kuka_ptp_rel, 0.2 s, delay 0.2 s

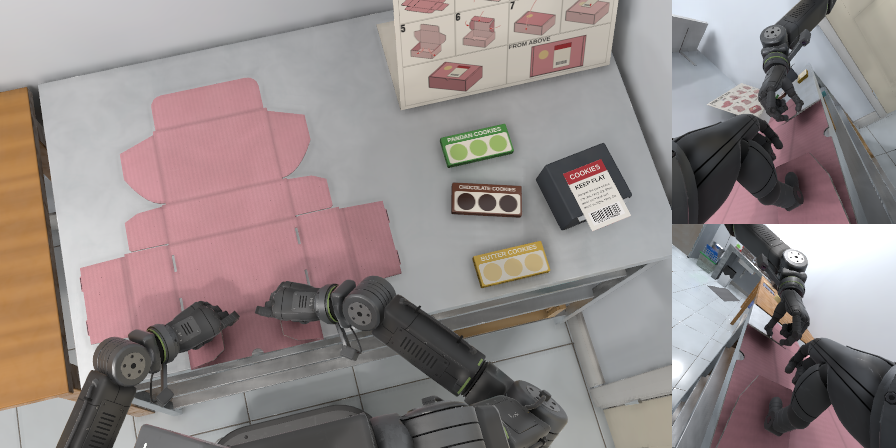R joints -4 35 -34 113 65 -43 -48, 348 -51 33, 11 32 -94, 31 89 34, 22, tips 13 14 92, 14 61 92, 5 37 62, -8 34 56, -18 33 50. L joints -7 30 -27 113 64 -49 -52, 349 50 32, 11 -32 -94, -31 89 -34, 21, tips 13 -15 92, 14 -61 91, 5 -37 62, -8 -34 56, -18 -33 50. Torso joints 798. Base. Camera 83 -88 1402, 28 -7 -96, -23 -97 0

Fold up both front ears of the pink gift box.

R: PTP_REL {A1 -0.06, A2 0.07, A3 -0.06, A4 -0.06, A5 0.51, A6 0.28, A7 -0.73}
R: GRIP(18.8)
R: SET_thumb({thumb_x 0.1, thumb_y 1.6, thumb_z -0.1})
L: GRIP(19.5)
L: SET_thumb({thumb_x 0.1, thumb_y -1.3, thumb_z -0.3})
